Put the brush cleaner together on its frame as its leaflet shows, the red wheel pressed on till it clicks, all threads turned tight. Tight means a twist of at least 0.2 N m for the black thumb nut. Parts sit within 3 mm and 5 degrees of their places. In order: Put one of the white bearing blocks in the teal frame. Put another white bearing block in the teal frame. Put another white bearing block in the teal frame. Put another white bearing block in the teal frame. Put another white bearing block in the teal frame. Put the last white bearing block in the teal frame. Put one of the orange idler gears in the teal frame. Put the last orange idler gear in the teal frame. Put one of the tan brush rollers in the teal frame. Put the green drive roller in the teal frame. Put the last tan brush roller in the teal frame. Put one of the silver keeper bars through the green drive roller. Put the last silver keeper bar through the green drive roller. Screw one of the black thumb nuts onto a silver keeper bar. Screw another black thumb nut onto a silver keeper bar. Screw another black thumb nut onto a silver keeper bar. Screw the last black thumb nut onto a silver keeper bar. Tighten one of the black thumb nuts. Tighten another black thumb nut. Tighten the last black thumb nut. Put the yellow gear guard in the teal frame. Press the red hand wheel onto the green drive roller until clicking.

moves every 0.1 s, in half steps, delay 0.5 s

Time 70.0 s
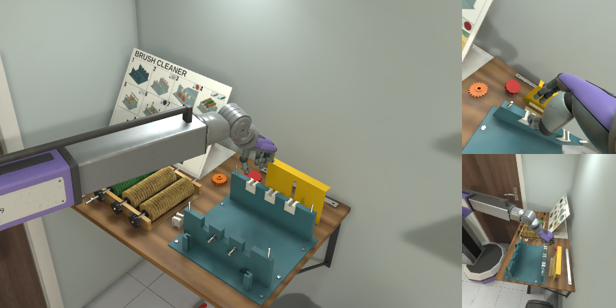C536 R527702508499600500578501563033t515523622i524571623m506571623r491532578l482533569e488651472

R405540456497568500500
R408550456497566500500
R414562453499564501500
R422570453499560501500
R445568462497546500500
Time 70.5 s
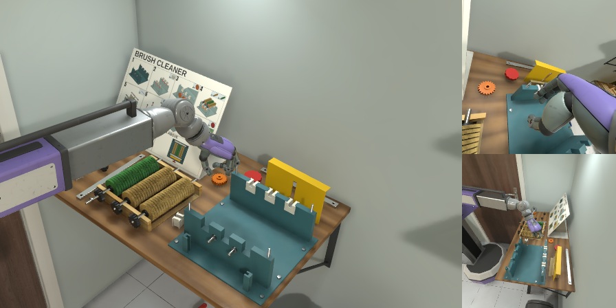C536 R501706500500600501600500510033t515523622i524571623m506571623r491531579l482532570e457654474

R463562475497530500500
R483540486499514501500
hold
hold
R499498499499500501500
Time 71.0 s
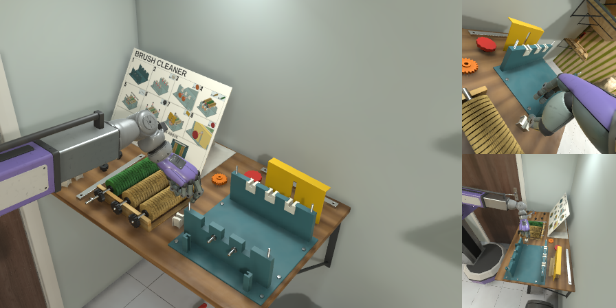C536 R482721490501600501592499460033t515523622i524571623m506571623r491531579l482532570e439666477

hold
hold
R501516499
R503532497501500501500
R503542497
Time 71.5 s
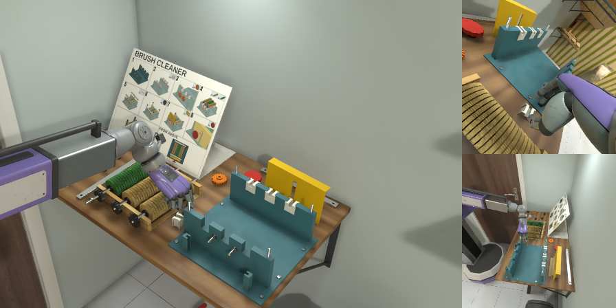C536 R479726488500600500589500454033t515523622i524571623m506571623r491531579l482532570e438671477

R500538497
R500524497500498500500
hold
R500500497
hold
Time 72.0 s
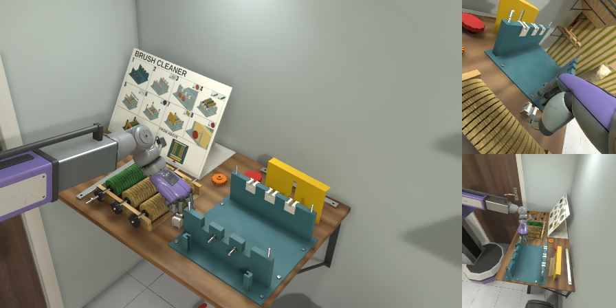C536 R480731488500600500589500454033t515523622i524571623m506571623r491531579l482532570e439675478

hold
hold
hold
R501498499
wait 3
Rt500503501i500496500m500496500
Rt500506501i500495500m500494500
Rt500509500i500495500
Rt500505500i500494500m500494500
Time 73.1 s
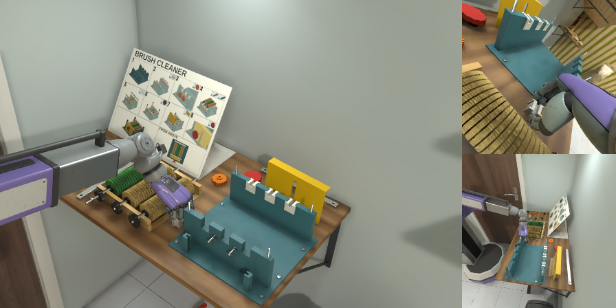C536 R480735488499600500589500455033t515523622i524571623m506571623r491531579l482532570e439678478

Rt500505500i500495500m500495500
Rt500505498i499497499m500497499r500500499
Rt501514495i499495499m500495498r500499496l501500497
Rt502520492i498491498m499491496l502499496
R500484497t502518493r500499496
R500454497500496500500i499491497m499490496r500499496l502500496
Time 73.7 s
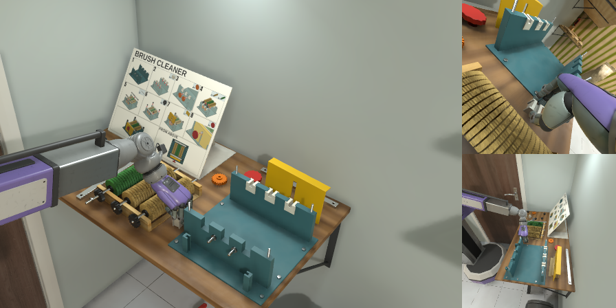C536 R480735488500600500589500455019t515530623i524564623m506564623r491531579l482532570e439678478

R501420496500488500500t502517493i499490497r500499496l501499496
R506392494500478500500t502518493m500491496r500499496l501499496
R510376490500472500500r500499496l501499496
R514368486500468500500r500499496l501500497
R520366480500466500500r500499496l500500497
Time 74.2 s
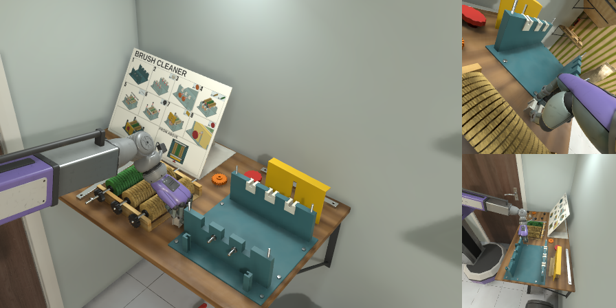C536 R480731488499600500590500456015t515533621i523564623m506563623r491530574l483531565e439675477

R525366475500462500500r500499496
R533370467501460499500r500500496l500501498
R540372460501460499500
R548380455500460500500i499491498r500500497
R557386446500460500500
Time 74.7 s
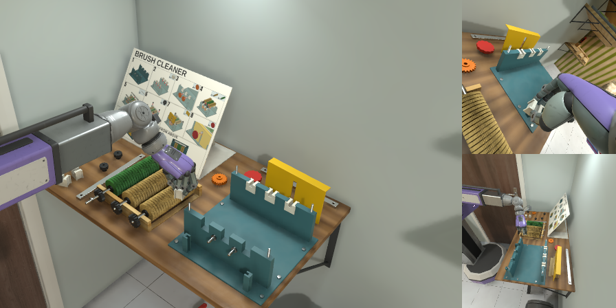C536 R482701486499600499598501478015t515533621i523563623m506563623r492529569l484530559e439650469

R566402436501458499500r500500497
R578418425501458499500
R588448418500458500500
R593486412500460500500
R588532418501460499500
